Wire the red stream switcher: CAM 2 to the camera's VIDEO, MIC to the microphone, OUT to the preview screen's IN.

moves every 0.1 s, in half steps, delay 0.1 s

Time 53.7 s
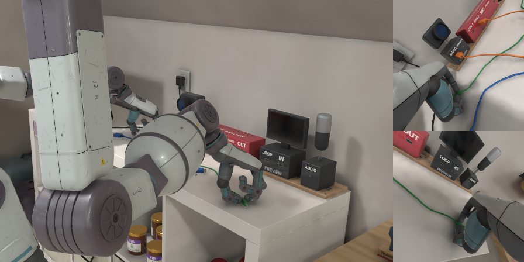C516 R534626517508598484597496526000t525544632i527572634m509555580e460583412 L457625660501598518402505478000t524457633i527429635m509446593e346561575

Ri500498500m500500503 Lt501498498i501502498m500500498
Rm500500502 Lm500500496
Rt500502500 Lt501496499i501503499
Rm500500501 Li500503500m500500496
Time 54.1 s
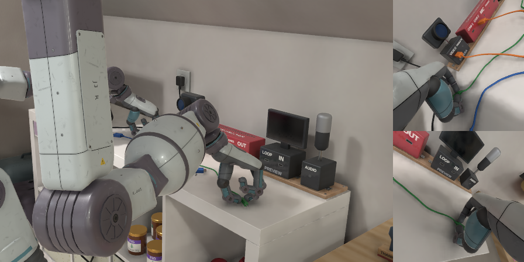C516 R534626517508598484597496526000t524544632i527572634m509555584e460583412 L457625660501598518402505478000t524457633i528430634m509446590e346561575

Lm500500496
hold
R500504500
R500502500
R500496500t500502499 L500496500m500500499
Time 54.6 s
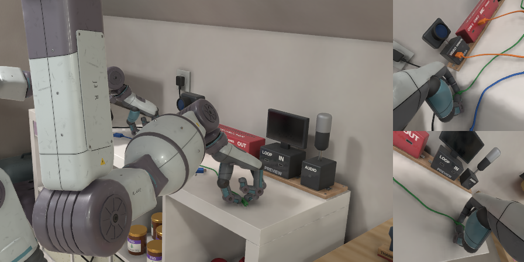C516 R534626517508598484597496526000t524544633i527572634m509555584e460583412 L457625660501598518402505478000t524457633i527430635m509446586e346561575

R500488500 L500486500
R500474500i500497499 L497474500i501504499m500500498
R500462500499500501500m500500499 L494462497
R499450499497500503500e517500509 L485450490
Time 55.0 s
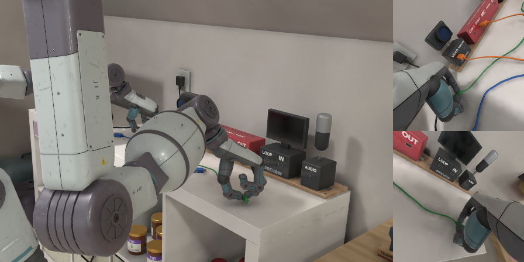C516 R534622517508598484597496526000t524544632i527572635m509555584e460583412 L457622660501598518402505478000t524457633i527430636m509445584e345561576

R501440499496500504500t500503499 L474442481t500496498
R503436497494500503500m500500499 L452438466t500496499m500499499e437488488
R502440496494500503500 L435442451499500501500m500499498
R500454494496500504500t501503499 L421456439i500504498
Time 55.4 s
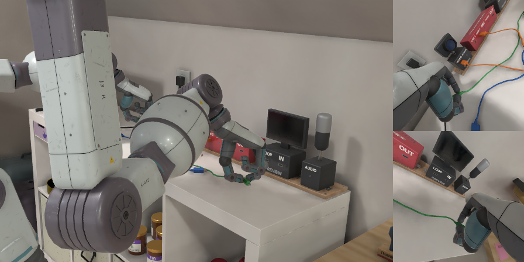C516 R534610516506598481597499526000t524545633i527571635m509555583e463583414 L450609654501598518402505478000t524456633i528431636m509445583e336558575

R502466493496500504500m500500499 L416470433t501495498m500500497
R503480492496498504500t500502500i500498500 L413484430i501505497
R503488492497494503500t500501500m500500501 L413492430497502500500m500500498e400472451
R502498493501486501500m500500502 L413500428499508499500e401464450
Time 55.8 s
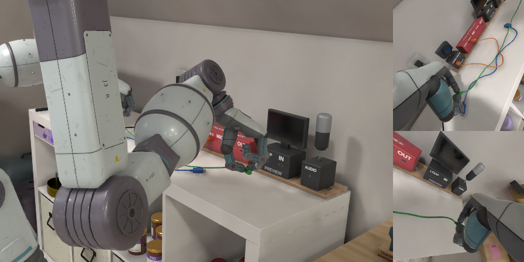C516 R535604515504598479596502527000t524545633i527571635m509555582e465583417 L434603641501598518402505479000t524456633i527431636m509445580e316554568

R500506492504478502500t501502499 L418508426497514497500e401454453
R500510492507470502500m500500502 L426512430497518497500e412448462
R500514492507464502500 L437520436496520496500
R500518494510462502500t501503499i501497498 L461522449496520496500
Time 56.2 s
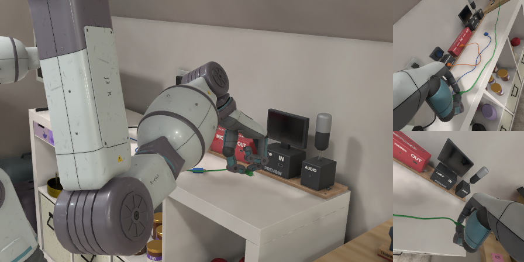C516 R535605514506598483590502543000t524544633i527571635m509555584e468581409 L418604627505598518401507488000t524456633i528431636m509445579e296545558

R502520496510462502500m500500499 L487520460496520496500
R502514496510462502500m500500498 L520512460496520496500
R504506499513462502500t500504498i500496498m500500497 L543508452496522496500t500497499i500504498
R504504502513462502500m500501497e552458432 L560504450499522496500t500498499i500503498m500500502
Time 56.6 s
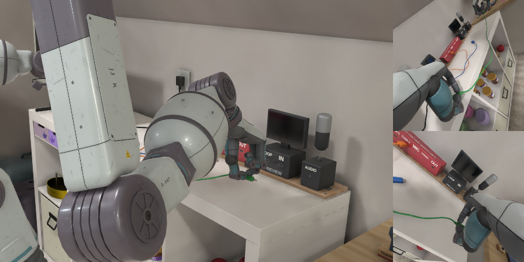C516 R535608513509599490576499566000t525545633i527571635m509555584e474576395 L418608617510598514401510502000t524456633i528431636m509445579e290540557

R507504504513462502500m500501497 L567502451499522496500m500501504
R510504505513462502500t501504499i501496498m500501497 L569502454497520494500t501498499m500501504
R511504506513462502500 L572504457497520494500m500500503
R514506509513462502500 L576504462497520494500e558540515
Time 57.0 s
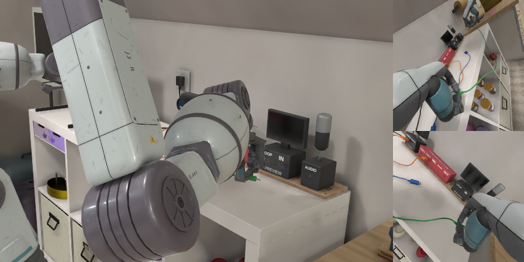C516 R537608514510600501556494583000t524545633i527571635m509556580e485567383 L431608607515598512402513517000t524456633i527431636m509446583e297544560

R515506510513462502500 L581504463496522496500e565542516
R518506511514462503500 L582504465496522496500
R521504511514460503500 L583504469499522496500
R522504512513460502500 L585504470499520496500
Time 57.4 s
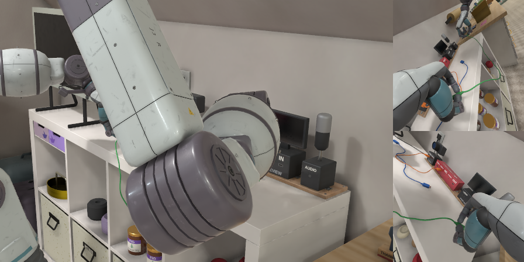C516 R540609517508599511532487594000t525545633i527571635m509556579e500556376 L448609600520598507406517531000t525456634i527431636m509445584e309552563

R522504515514462500500 L587504473497520494500
R523506516514462500500 L589502475497520494500
R526506516513462502500 L590502476497520494500t500497499
R531504515513464502500e587430523 L590502479499520496500t500496499i501504498m500500499
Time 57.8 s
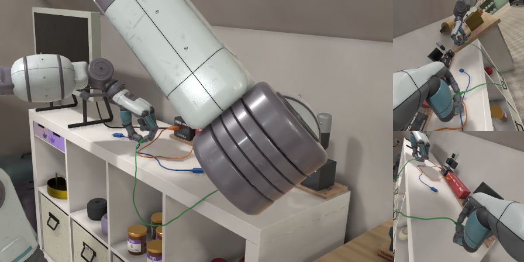C516 R544610521504598521505479598000t525545633i527571635m509556579e518542374 L466610594524597503413520544000t525456634i527431636m509445584e325559568

R532504517513464502500e557460526 L590502482499520496500t500496498m500500498
R533502518513464499500e523502533 L590500485499520496500i501505497m500500497
R532498522513464499500 L591498486497520494500m500500497
R530498524513462499500 L592498488497520494500m500499497
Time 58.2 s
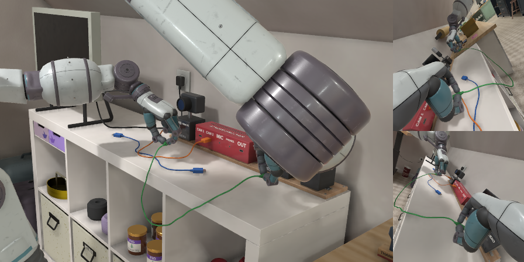C516 R550610524498596529481471594000t525545633i527571635m509556579e531533380 L485610590527596498420523556000t524456633i527431636m509445582e344564571

R536496527514462498500 L594498492497520494500
R539494530514462498500 L595492499500520494500
R540494531513464496500 L592490502499520496500
R539490530512468495500 L580488507499518496500
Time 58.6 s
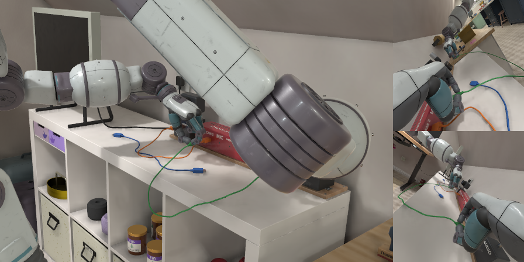C516 R557609530491592537457463582000t525545633i527571635m509556579e530542390 L504610589530595493430527567000t524456633i527431636m509444579e365565575

R536488527510472496500 L568486511499514496500
R530484524507482496500 L549486514500508497500
R523486519504490496500 L535484514i501504498
R514490512t500503499 L518490511t501497499
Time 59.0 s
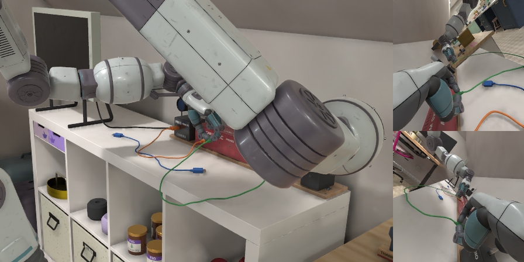C516 R563607535487590541443459571000t525545633i527571635m509556579e533546403 L516607590531594489437529572000t524456633i527431636m509444579e383562578

Rt500502500i500498499m500500501 Lt500498499i500503498m500501502
Rt500501499m500499503 Lm500501503
Rm500499504 Lm500501504
Rm500499504 Lm500501503
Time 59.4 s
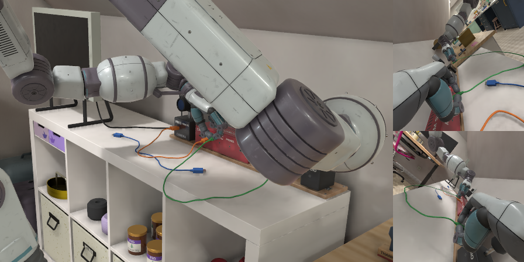C516 R565606537487590542442459570000t524545633i527571635m509555581e533546405 L518606592531594490437529572000t524456633i527431635m509445582e385561579

hold
hold
R504502496 L494504508503502503500
R509506489499500499500 L488508517505502509500
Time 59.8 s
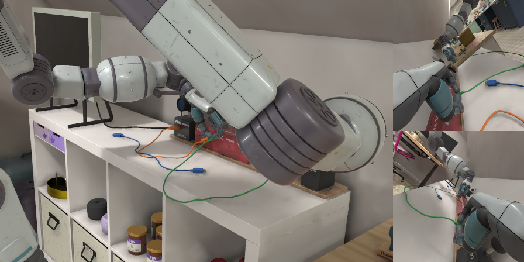C516 R565606537487590542442459570000t524544633i527571635m509555584e533546405 L518606592531594490437529572000t524456633i527431635m509446584e385561578

R516510482496500498500 L486514524512500516500m500500501
R520514481492500500500 L486518524515498522500
R522518482490498501500e515486508 L491520519516498523500
R520522487489498500500 L498520515516500523500
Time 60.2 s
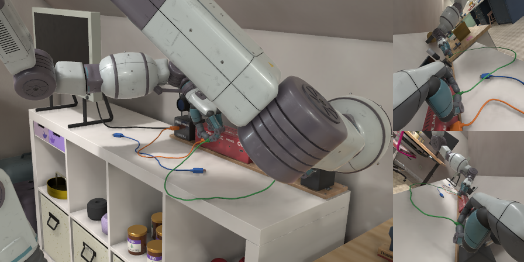C516 R568608533487591538442462572000t524544633i527571635m509555584e534545405 L515610597520598498434515574000t524456633i527431635m509446585e386558582

R519524491485498498500 L503518509518500525500t501497499m500499500
R514524495483498499500 L505516509518500525500
R513520502485498498500 L507514507515500522500m500499499
R511516503486498500500 L508510506514500517500t500496499i501504498m500500498
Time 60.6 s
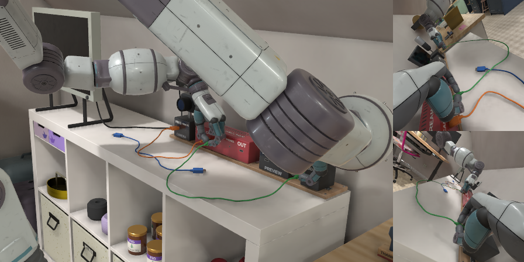C516 R572613531487595529440469574000t524544633i527571635m509555584e537543409 L515613599503600509433495574000t525456633i527431635m509445584e392554585

R508508506489500500500 L510506505511500515500t500497499
R507504507493500498500 L510502505508500512500i501503498
R505502506496500498500 L507502504t500498499
R507502504 L506500503m500500501
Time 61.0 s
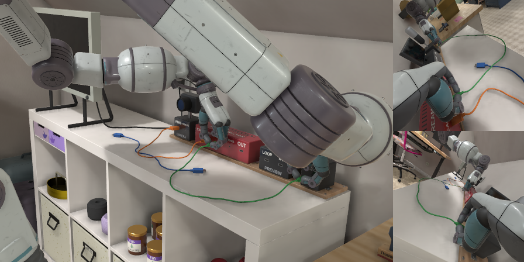C516 R573615532488597523440474576000t524544633i527571635m509555584e539542413 L516615600494599515434485574000t524456633i528431635m509445583e398551586

R506500503 L504500504i500503499m500500502
R504500504 L506500503
R504498504 L506500503
R506498503
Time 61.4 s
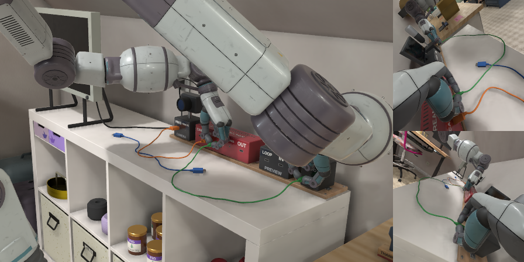C516 R574615533488597522440475576000t525545633i527571635m509555584e540542415 L517615601493599516434484574000t525456633i527431636m509445584e400550586

L503498503
R501502501 L503500503t500497499i501503498
Li501504498m500500499
Lt500496499m500500498
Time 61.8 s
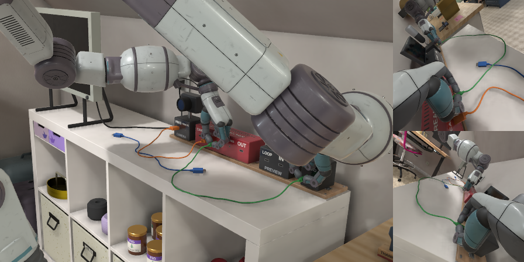C516 R575615533488597522440475576000t525545633i527571635m509555584e540542415 L517615602494599516434484574000t525457633i527431636m509445584e400550586

Lt499497499i500503498
Lt499498499m500499500
Lt499497499m500500501
L501500501i501504498
